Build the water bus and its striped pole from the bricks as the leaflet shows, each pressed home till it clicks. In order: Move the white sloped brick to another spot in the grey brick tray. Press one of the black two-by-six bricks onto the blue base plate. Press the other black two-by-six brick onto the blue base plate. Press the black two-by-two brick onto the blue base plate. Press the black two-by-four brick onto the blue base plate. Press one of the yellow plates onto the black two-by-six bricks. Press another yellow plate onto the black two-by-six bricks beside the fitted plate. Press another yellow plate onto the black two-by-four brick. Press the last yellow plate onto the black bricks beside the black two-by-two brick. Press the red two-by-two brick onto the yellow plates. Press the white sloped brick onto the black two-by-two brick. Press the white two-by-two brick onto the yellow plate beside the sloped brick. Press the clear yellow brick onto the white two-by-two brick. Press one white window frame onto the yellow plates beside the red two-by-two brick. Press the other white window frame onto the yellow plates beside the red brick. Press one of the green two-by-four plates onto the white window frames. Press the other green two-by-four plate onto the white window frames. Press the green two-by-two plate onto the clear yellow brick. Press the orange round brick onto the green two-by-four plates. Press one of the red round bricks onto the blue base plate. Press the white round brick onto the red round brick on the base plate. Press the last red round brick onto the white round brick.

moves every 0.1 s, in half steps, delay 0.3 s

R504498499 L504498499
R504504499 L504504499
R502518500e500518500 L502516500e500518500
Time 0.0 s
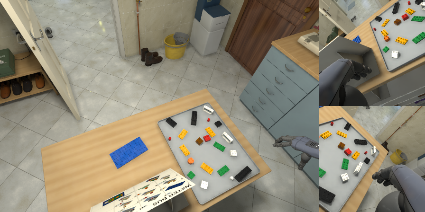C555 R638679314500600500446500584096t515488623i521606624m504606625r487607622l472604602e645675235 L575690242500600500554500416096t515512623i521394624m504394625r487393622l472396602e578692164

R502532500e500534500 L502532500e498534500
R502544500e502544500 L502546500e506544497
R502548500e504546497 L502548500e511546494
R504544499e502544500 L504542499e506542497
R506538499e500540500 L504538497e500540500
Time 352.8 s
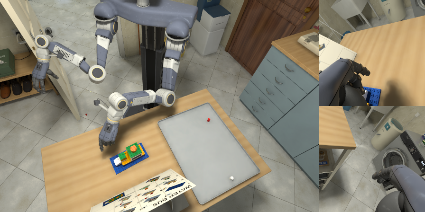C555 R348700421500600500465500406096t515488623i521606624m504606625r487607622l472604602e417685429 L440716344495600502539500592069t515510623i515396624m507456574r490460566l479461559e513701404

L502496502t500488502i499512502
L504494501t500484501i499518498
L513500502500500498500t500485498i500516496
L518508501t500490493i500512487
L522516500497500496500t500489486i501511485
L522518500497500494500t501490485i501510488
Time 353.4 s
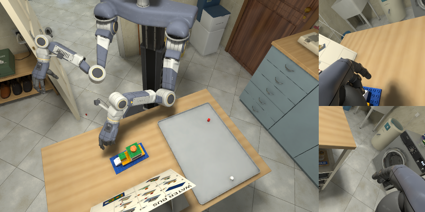C555 R348700421500600500465500406096t515488623i521606624m504606625r487607622l472604602e417685429 L441715344495600502539500592051t515500625i515410624m507456574r490460566l479461559e513701404

L519516503499500494500t501488489i502510495
L514512501499500496500t501488495i501510499
L510508500t501490498i501505500
L506504501t501492499i500505500
Lt500499499i501505498m500500499r500500499
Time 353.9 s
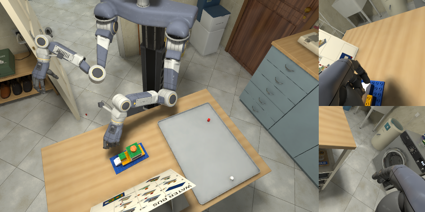C555 R348700421500600500465500406096t515488623i521606624m504606625r487607622l472604602e417685429 L446720344499600500539500592025t516482608i517427608m507456574r490460566l479461559e516703406

Lt500504500i501503500m499500500r499500500
Lt501500500i500501500
Lt501497500m500500501
Lt500503500i499493500
L502492502t498512502i498486502r501500500
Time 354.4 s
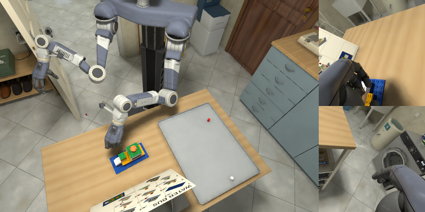C555 R348700421500600500465500406096t515488623i521606624m504606625r487607622l472604602e417685429 L447721344500600500539500592015t517476606i518435607m506456574r490460566l479461559e517704406

L502482502
L500466502i499493501
L500452502
L503442504
L503440504
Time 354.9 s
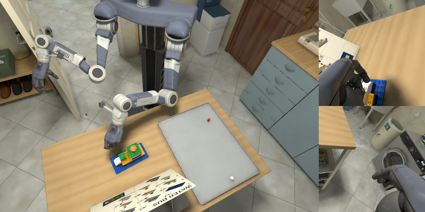C555 R348700421500600500465500406096t515488623i521606624m504606625r487607622l472604602e417685429 L447718344500600500539500592030t516485608i516422609m506456575r490460566l479461559e516704406

L500448502e494470477
L500458502
L502472502
L502484502
L502492502
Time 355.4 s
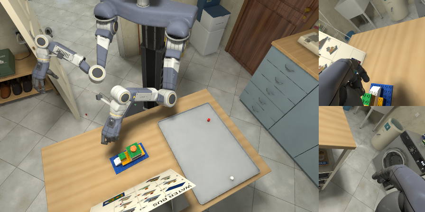C555 R348700421500600500465500406096t515488623i521606624m504606625r487607622l472604602e417685429 L447704344500600500539500592032t516486608i516421609m506456575r490460566l479461559e514697401

hold
hold
R502498502500498500500
R502498502502494500500
R502496500502490502500
R502496500504486501500
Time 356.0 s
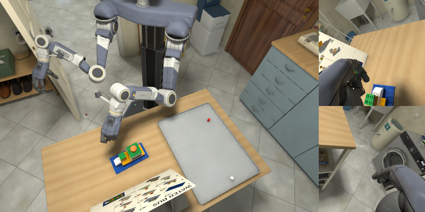C555 R348700421500600500465500406096t515488623i521606624m504606625r487607622l472604602e418685429 L447701344500600500539500592032t516486608i516421609m506456575r490460566l479461559e514695399

R502494500506482499500
R502494500506478501500
R504494499508474500500
R506494499508470500500e490472488
R504492497508468500500e499442474
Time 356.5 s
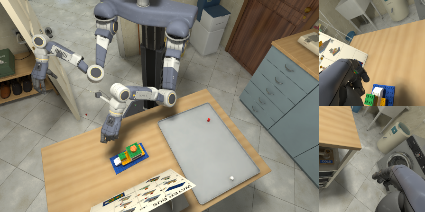C555 R349699420500600504475504403096t515488623i521606624m504606625r487607622l472604602e415684430 L447701344500600500539500592032t516486608i516421609m506456575r490460566l479461559e514695399

R505490495510466500500e503434473
R506490497510466500500e498440480
R506490497511466502500e501446484
R504492497511468502500e500452488
R504492497508470500500e497460493
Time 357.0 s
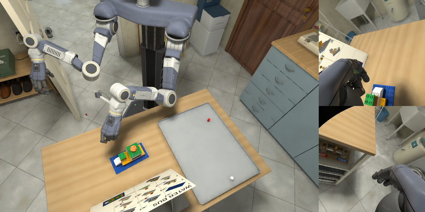C555 R349697420497599512504512401096t515488623i521606624m504606625r487607622l472604602e412674426 L447701344500600500539500592032t516486608i516421609m506456575r490460566l479461559e514695399

R504492499508474500500e499466494
R504494499506476501500e499468494
R504494499506480501500
R504494499504484501500e500482498
R502496502502488500500
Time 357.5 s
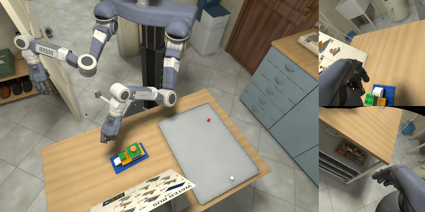C555 R350695419492598519532521408096t515488623i521606624m504606625r487607622l472604602e412662423 L447701344500600500539500592032t516486608i516421609m506456575r490460566l479461559e514695399

R502498502502494500500e500482498
hold
hold
hold
hold
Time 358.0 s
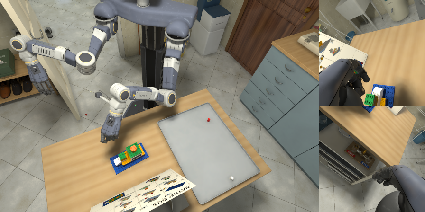C555 R350695419489597522545524414096t515488623i521606624m504606625r487607622l472604602e412657422 L447701344500600500539500592032t516486608i516421609m506456575r490460566l479461559e513695399

R503500504500504502500
R503500504502508502500e510490498
R503498504502514502500e509474496
R501498504503518504500e515470495 Le500498498
R501498504505524503500e520474496
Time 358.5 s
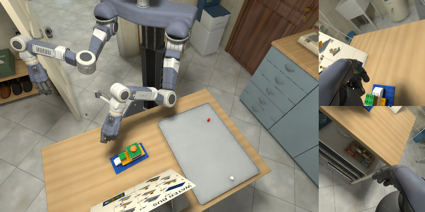C555 R350695419489597522543525413096t515488623i521606624m504606625r487607622l472604602e413656422 L447701344500600500539500592032t516486608i516421609m506456575r490460566l479461559e513695399

R501498504505528505500e522470496 Le502492500
R501502506505530505500e524476498
R501498506505530505500
R501498506505528505500
R501498504505528505500
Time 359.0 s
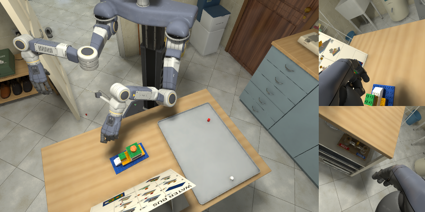C555 R350695420491595528523530407096t515488623i521606624m504606625r487607622l472604602e418649421 L447701344500600500539500592032t516486608i516421609m506456575r490460566l479461559e514695399

R499498506505530503500
R499500506505530505500
R501500506505528505500e516508497
R501498506505528505500
R501498506507530505500
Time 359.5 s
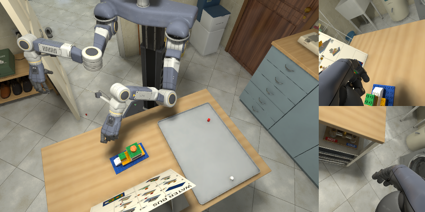C555 R350695421497594535494535406096t515488623i521606624m504606625r487607622l472604602e422649420 L447701344500600500539500592032t516486608i516421609m506456575r490460566l479461559e514695399

R499500506507530503500
R499500506505528503500e512504500
R499500506505528505500 L500498502
R501498506505530505500
R501498506505530505500
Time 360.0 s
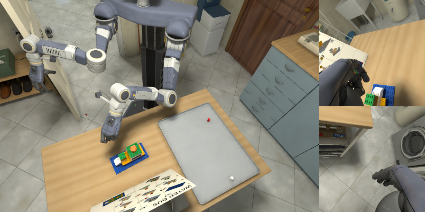C555 R350695422504592540467539414096t515488623i521606624m504606625r487607622l472604602e427652420 L447701344500600500539500592032t516486608i516421609m506456575r490460566l479461559e514695399

R499498506505528505500
R499500506505528503500
R499500506505530503500
R499500506505530505500
R499500506505530505500
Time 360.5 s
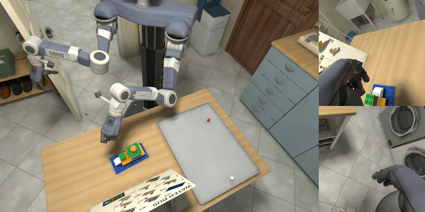C555 R350695423511590542443541429096t515488623i521606624m504606625r487607622l472604602e430654420 L447701344500600500539500592032t516486608i516421609m506456575r490460566l479461559e514695399

R501500508507528505500e504508501
R501498506507528503500
R499498506505530503500
R498500509505530505500
R500500508505528505500
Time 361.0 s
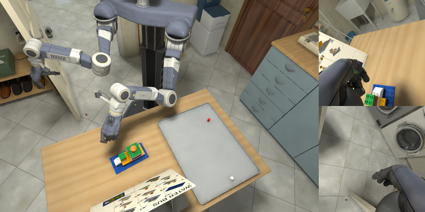C555 R350695425520588543424542450096t515488623i521606624m504606625r487607622l472604602e431658420 L447701344500600500539500592032t516486608i516421609m506456575r490460566l479461559e514695399

R501500508505528505500
R499498506505530505500
R499498506505530503500
R500500508505530503500
R500500508505528505500e492502500
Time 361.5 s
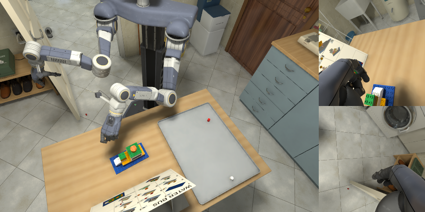C555 R349695426528587540411540476096t515488623i521606624m504606625r487607622l472604602e430661421 L447701344500600500539500592032t516486608i516421609m506456575r490460566l479461559e514695399

R500498508507528505500e492500500
R501498508505530503500
R500498508505528503500
R499500506505524503500
R501500506505520503500
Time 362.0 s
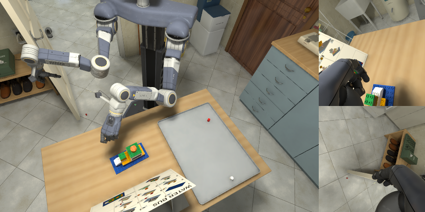C555 R349695427535586536407537504096t515488623i521606624m504606625r487607622l472604602e428662421 L447701344500600500539500592032t516486608i516421609m506456575r490460566l479461559e514695399

R501500506502516502500
R501498504500510502500
R503498504500506502500
hold
hold
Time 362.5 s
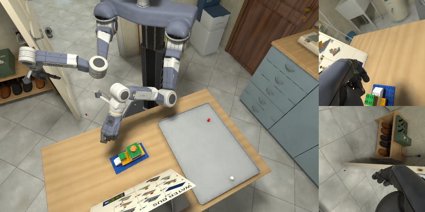C555 R349695428540586531409534523096t515488623i521606624m504606625r487607622l472604602e425664421 L447701344500600500539500592032t516486608i516421609m506456575r490460566l479461559e514695399

hold
L511500504t501492498i501508499
L522504508498498498500t501488498i501511499
R500498502 L540508517t501489498i501510499
L557512524500498498500t501492499i501506499
L577516528499498496500t500503499i501503498m500500499
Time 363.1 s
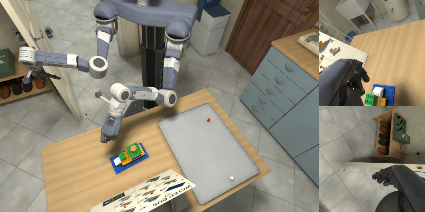C555 R349695429540586531409533525096t515488623i521606624m504606625r487607622l472604602e425664421 L448701344500600500539500592030t516485608i516423609m506456575r490460566l479461559e514695399

L590520534497496496500t500496498i502509496m500500497r500500498l500500498
L596520537497496496500t500501500i500501500m499500500r499500500l500500501
L598520536499496494500t500498501m500500501l500500501
L596522535499496494500t501500500i499500501r500500501l500500501
L596522535497496496500t501492497i501509497m500500498r500499498l500500498
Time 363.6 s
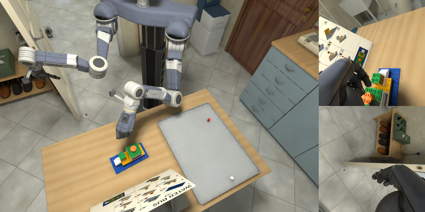C555 R349695429540586531409533525096t515488623i521606624m504606625r487607622l472604602e425664421 L465705350502600498536501593014t517475606i518435606m506456573r490460566l479461559e525705406

L596522537497496496500t500498499i500502499m500500499r501500500l500500499
L596520537499496494500t500500501i500496501m500500501r500500501l500500501
L596520537499496494500i499494502
L596522535499496494500m500500501
L596522535499496494500
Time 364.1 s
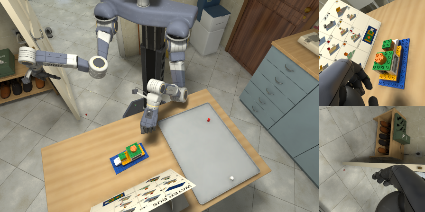C555 R349695429540586531409533525096t515488623i521606624m504606625r487607622l472604602e425664421 L492711359505600495533503594005t518469604i519441605m506457573r490460565l479461558e536717424

L596522537499496496500
L596522537497496496500
L596520535497496494500
L596520537499496494500
L596522537499496494500
